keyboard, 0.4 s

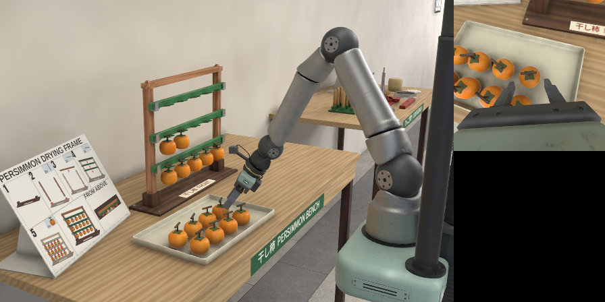R 6 644 1565, -56 82 11, 19 0 98, 62. Base. Camera 714, 0 29 96, 100 0 0

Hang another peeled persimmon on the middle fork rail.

> a25 f36 w5 x3
